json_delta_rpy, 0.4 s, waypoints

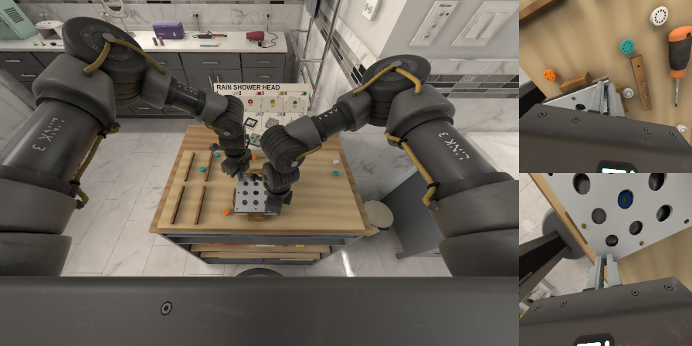R 376 -51 89, 0 0 -100, 96 -27 0, 8. L 507 79 89, 0 0 -100, 82 -58 0, 8. Base. Head 0 54. Camera 123 1 649, 58 0 -81, 0 -100 0

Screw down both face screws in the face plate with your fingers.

{"right": {"position": {"x": 0.0, "y": 0.0, "z": -1.1}, "rotation": {"roll": 0.0, "pitch": -0.2, "yaw": -35.3}, "grip": 0.05}, "left": {"position": {"x": 0.2, "y": 0.0, "z": -1.2}, "rotation": {"roll": 0.0, "pitch": 0.0, "yaw": -35.9}, "grip": 0.05}}
